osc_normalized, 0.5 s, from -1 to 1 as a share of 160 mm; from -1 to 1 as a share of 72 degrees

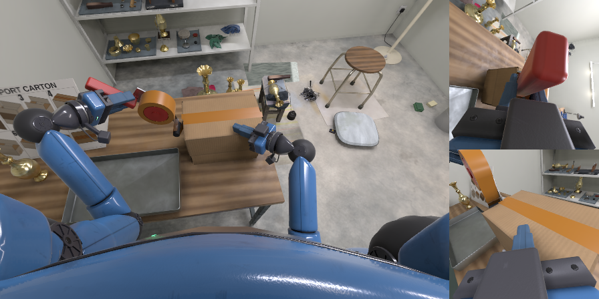R 486 -43 225, 54 80 -25, 83 -56 0, 0. L 511 291 338, 73 -51 -45, 5 -62 78, 26. Base. Head 0 62. Camera 93 1 806, 47 0 -88, 0 -100 0

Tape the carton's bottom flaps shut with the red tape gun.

[0.000, 0.000, 0.000, 0.000, 0.000, 0.000, 1.00, 0.003, -0.037, -0.257, 0.000, 0.000, 0.000, 1.00, 0.000, 0.000, 0.000, 0.000, 0.000]
